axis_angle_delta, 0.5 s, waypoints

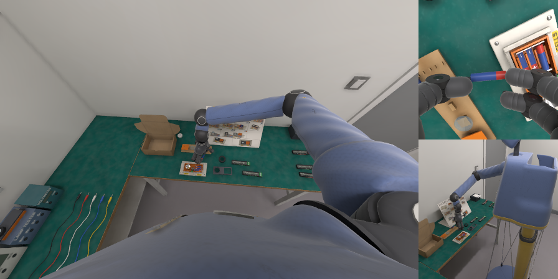R 592 4 62, 0 5 -100, -78 63 3, 35, tips 0 -30 159, 15 29 160, -15 26 159. Base. Head -5 55. Camera 130 -11 934, 57 -5 -82, -9 -100 0

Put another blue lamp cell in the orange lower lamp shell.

position: -3.7 1.7 -0.6; rotation: 0.03 0.06 -1.00 46.8; gripper: 2.0; thumb: 0.0 0.3 -0.1; index: 0.0 -0.4 -0.1; middle: 0.0 0.0 0.0
base: 0.0 0.0 0.0
